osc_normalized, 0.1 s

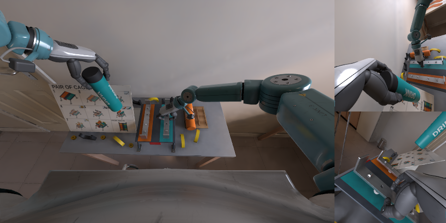R 414 3 885, -4 0 -100, 2 100 0, 15, tips 17 27 107, 18 67 107, 6 45 63. L 408 242 1181, 0 0 -100, -76 65 0, 47, tips 16 -13 124, 24 -75 126, 6 -76 124. Base. Head 0 57. Camera 109 0 1447, 54 0 -84, 0 -100 0

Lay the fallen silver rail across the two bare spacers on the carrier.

[0.000, 0.000, -0.014, 0.000, 0.000, 0.000, 1.00, 0.000, 0.000, 0.000, 0.000, 0.000, 0.000, 0.000, 0.000, 0.000, 0.000, 0.000, 0.000, 0.000, 0.000, 0.000, 0.32, 0.000, 0.000, 0.000, 0.000, 0.000, 0.000, 0.000, 0.000, 0.000, 0.000, 0.000, 0.000, 0.000, 0.000]
